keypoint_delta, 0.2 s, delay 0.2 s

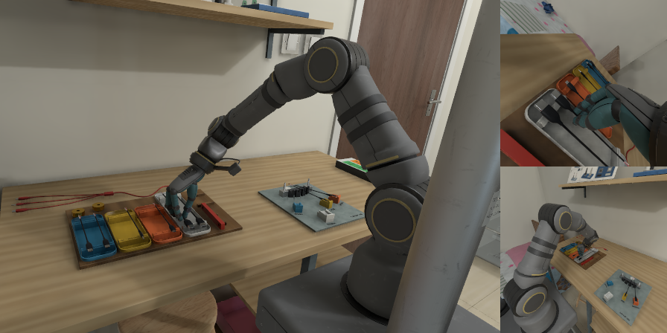R -127 379 696, 0 100 0, -84 0 -54, 0, tips 12 32 105, 21 45 106, 6 45 106. Base. Camera 409, 3 33 94, 100 -9 0

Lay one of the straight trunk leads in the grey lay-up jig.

R500496500497501498504501503t500501499i500500499m499500499 B500500500
